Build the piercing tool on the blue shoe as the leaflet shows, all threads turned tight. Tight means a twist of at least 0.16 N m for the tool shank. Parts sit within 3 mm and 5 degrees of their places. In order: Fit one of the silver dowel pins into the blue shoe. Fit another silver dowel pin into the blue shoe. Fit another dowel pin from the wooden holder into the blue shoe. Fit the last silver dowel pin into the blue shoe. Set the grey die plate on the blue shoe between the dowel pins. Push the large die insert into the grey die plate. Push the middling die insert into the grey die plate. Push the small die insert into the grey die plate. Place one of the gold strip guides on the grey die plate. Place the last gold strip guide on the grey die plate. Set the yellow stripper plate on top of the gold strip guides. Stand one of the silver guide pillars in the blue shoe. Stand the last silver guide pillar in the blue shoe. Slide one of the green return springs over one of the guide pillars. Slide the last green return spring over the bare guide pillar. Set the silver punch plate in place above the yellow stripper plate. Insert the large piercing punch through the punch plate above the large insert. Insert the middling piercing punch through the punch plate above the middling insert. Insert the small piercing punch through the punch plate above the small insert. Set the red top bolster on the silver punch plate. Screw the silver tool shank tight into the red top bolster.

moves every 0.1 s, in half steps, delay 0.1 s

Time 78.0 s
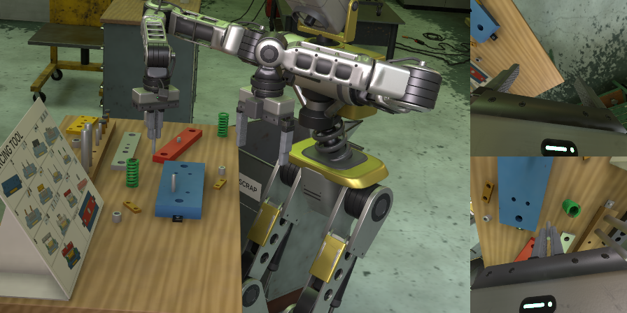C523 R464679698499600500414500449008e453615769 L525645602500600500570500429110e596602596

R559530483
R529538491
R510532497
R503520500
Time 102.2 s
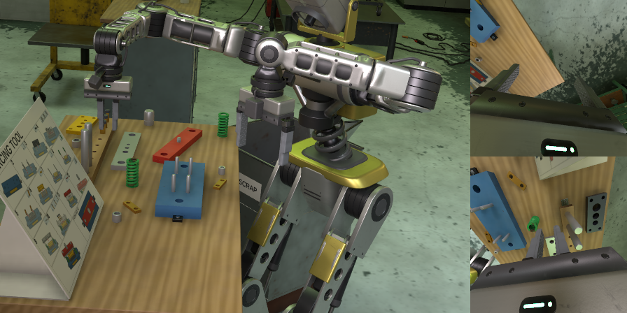C523 R431669683501600500400501498036e450615753 L525645602500600500570500429110e596602596

R396498529
R398500530e496500470
R398510530e496502458
R404524528
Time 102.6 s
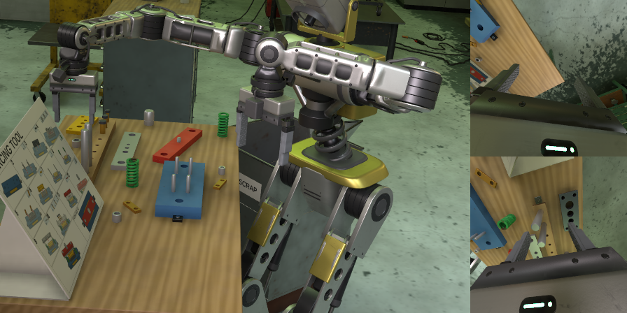C523 R409669690501600499400501498074e450616750 L525645602500600500570500429110e596602596

R433556519
R464588509
R486604502502498501500
R497602498
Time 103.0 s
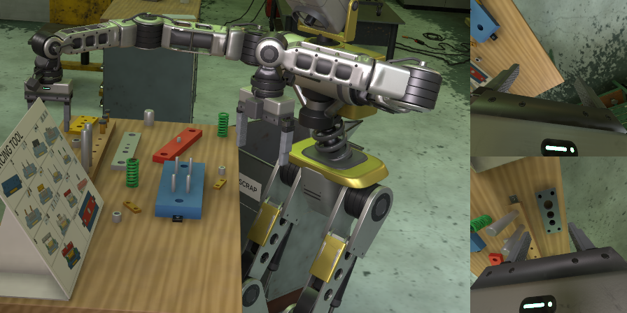C523 R395680694501600500400501498074e449621742 L525645602500600500570500429110e596602596

R500582497
R501560498
R501536498
R500520497
